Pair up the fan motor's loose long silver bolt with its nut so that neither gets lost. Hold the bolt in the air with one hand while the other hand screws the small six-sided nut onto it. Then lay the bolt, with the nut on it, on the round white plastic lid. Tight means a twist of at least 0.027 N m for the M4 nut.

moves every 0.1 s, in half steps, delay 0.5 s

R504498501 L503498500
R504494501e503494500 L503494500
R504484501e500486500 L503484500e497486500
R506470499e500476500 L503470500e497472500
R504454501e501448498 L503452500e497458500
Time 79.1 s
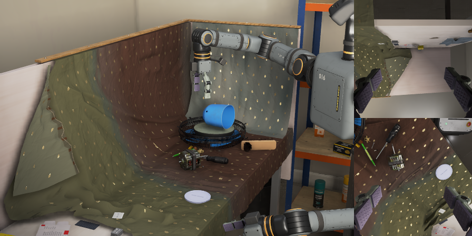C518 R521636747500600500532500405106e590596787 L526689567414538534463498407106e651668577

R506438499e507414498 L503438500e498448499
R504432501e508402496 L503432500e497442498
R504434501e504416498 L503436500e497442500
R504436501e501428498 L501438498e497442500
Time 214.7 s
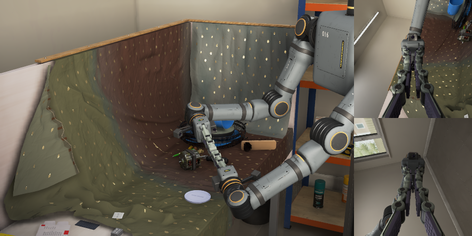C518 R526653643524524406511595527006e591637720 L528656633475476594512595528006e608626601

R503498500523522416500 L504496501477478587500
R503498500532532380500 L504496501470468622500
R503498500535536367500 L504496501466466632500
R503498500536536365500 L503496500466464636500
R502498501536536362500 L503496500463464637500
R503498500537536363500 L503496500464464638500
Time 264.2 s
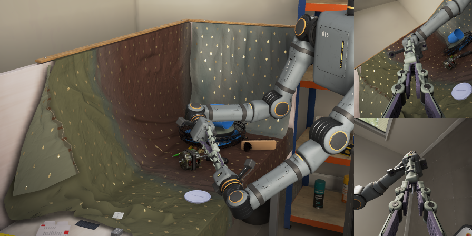C518 R526654641524524406439579505013e591637718 L528656633476476594578552534006e608626601

R503498500466464636500 L504496501536536362500
R503498500464464635500 L504496501536536362500
R503498500466462636500 L504496501537536363500
R502498501464462638500 L504496501536536365500
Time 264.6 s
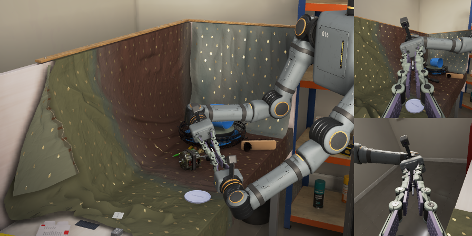C518 R526654641524525406403513478013e591637718 L528656633476475594596477519006e607625601

R502498501464462638500 L504496501536536365500
R502498501464464638500 L504496501536536365500
R503498500466464636500 L504496501536536362500
R503498500466464636500 L504496501536536362500
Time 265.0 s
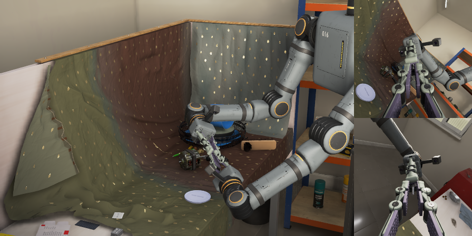C518 R526654641524525406429439465013e591637718 L528656633476476594552415491006e608625601

R503498500466464636500 L504496501537536363500
R503498500463464637500 L504498501537536363500
R502498501463464637500 L504498501537536363500
R502498501464464638500 L504496501534536364500
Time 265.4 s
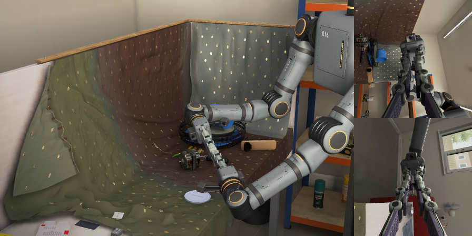C518 R526654641525525406500403474013e591637718 L528656633476475594477408469006e608625601

R502498501466464636500 L504496501534536364500
R504498501466464636500 L504496501534536364500
R504498501466464636500 L504496501537534363500
R503498500464464638500 L503496500537534363500
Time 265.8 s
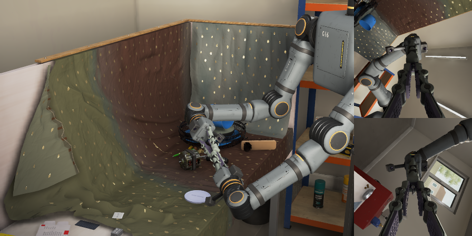C518 R526654641524525406571430499013e591637718 L528656633475475594415459467006e607625601

R502498501464464638500 L502496501537534363500
R502498501464464638500 L502496501537536363500
R502498501464464638500 L504498501536536362500
R503498500466466629487 L504498501534536371500
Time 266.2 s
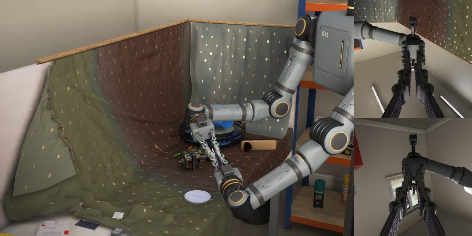C518 R526654641524525406597501525013e591637718 L529656633475476594408537485006e608626601

R503498500475474595500 L504496501524526406500
hold
R503496500495494522500
L504496501501500496500
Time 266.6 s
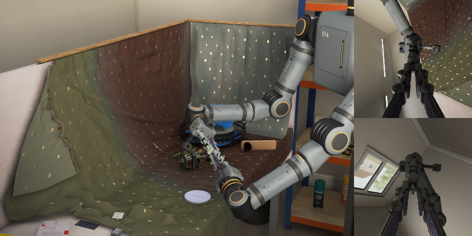C518 R526654642524525406561572534013e591637718 L528656633475475594460591513006e608626601

L504496501501500498500
hold
hold
hold
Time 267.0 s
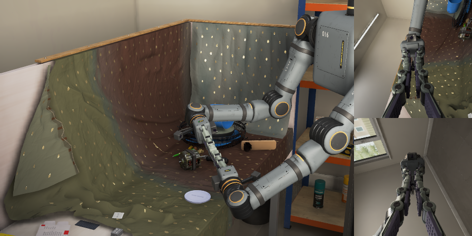C518 R526654641524525406513595528007e591637718 L528656633475476594511596527006e608626601

hold
hold
R502498501499502494500 L504498501488488544500
R502498501502504488500 L504498501477476587500
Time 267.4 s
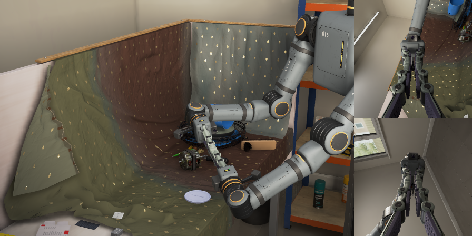C518 R526653641524525406511595528006e591637718 L529656633475476594512595528006e608626601

R502498501502504484500 L504498501467468622500
R503498500505504484500 L504496501465466633500
R503498500505504484500 L504496501463464637500
R503498500505504484500 L504496501464464638500
R503498500504504483500 L504496501463464639500
